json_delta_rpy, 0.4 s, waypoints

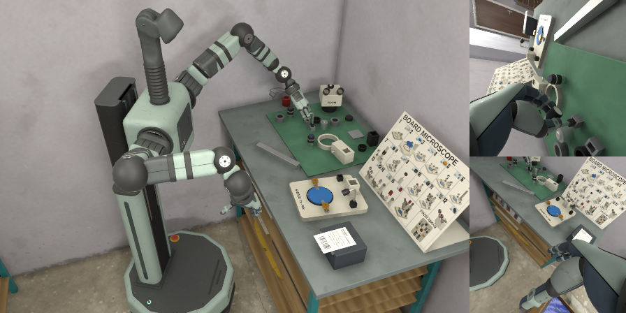R 379 -305 254, -48 5 -88, 71 60 -36, 81, tips 13 -10 103, 18 89 104, 3 90 105, -11 90 102. L 519 442 96, 38 22 -90, -50 87 0, 17, tips 12 -24 104, 19 -53 105, 5 -54 105, -8 -34 49. Base. Camera 589 -1182 1209, -18 75 -64, 98 21 -4

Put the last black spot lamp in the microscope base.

{"right": {"position": {"x": -0.4, "y": 0.0, "z": 0.1}, "rotation": {"roll": 0.1, "pitch": 0.0, "yaw": 0.0}, "thumb": {"thumb_x": 0.0, "thumb_y": 0.1, "thumb_z": 0.0}}, "left": {"position": {"x": 0.0, "y": -0.9, "z": 18.9}, "grip": 0.03, "thumb": {"thumb_x": 2.3, "thumb_y": -20.5, "thumb_z": -7.6}, "index": {"index_x": -1.4, "index_y": 11.0, "index_z": -3.8}, "middle": {"middle_x": -0.1, "middle_y": 8.0, "middle_z": -2.9}, "ring": {"ring_x": 0.0, "ring_y": -1.0, "ring_z": -1.8}}, "base": {"forward": 0.2, "left": -0.2, "turn_left": 0.0}}
